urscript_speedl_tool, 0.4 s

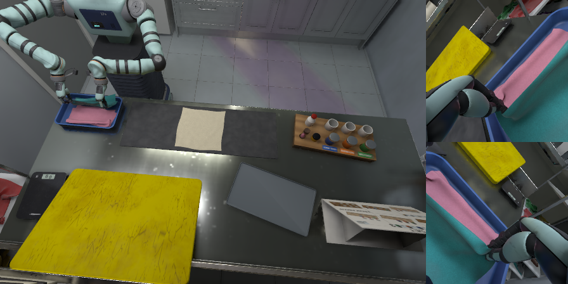R -765 977 722, 0 100 0, -9 0 -100, 0, tips 12 33 106, 20 40 105, 4 42 106. L -572 979 708, 0 100 0, 9 0 100, 0, tips 8 -49 100, 17 -35 103, 4 -61 104. Base. Camera 1055, 1 90 44, 100 -1 0

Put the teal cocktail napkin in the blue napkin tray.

speedl(in_tool([0.001, 0.056, 0.032, 0.00, 0.00, 0.00]), a=5) # right
rq_move(255) # right
set_thumb([0.000, 0.000, 0.000]) # right
set_index([0.000, 0.000, 0.000]) # right
set_middle([0.000, 0.000, 0.000]) # right
speedl(in_tool([0.000, -0.058, 0.031, 0.00, 0.00, 0.00]), a=5) # left
rq_move(255) # left
set_thumb([0.000, 0.000, 0.000]) # left
set_index([0.000, 0.000, 0.000]) # left
set_middle([0.000, 0.000, 0.000]) # left
set_base([0.000, 0.000, 0.000])
